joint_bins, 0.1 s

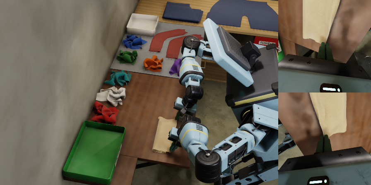R joints 126 10 -103 116 -108 82 19, 416 16 41, 31 0 -95, 95 0 31, 2. L joints 134 58 -115 139 -116 73 -4, 417 232 39, 32 0 -95, -95 0 -32, 2. Torso joints 353. Base. Camera 399 1349 1387, 13 -74 -67, -98 -20 3

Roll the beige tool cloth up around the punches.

127 127 127 127 128 128 128 7 129 126 124 128 126 126 130 7 128 128 128 128
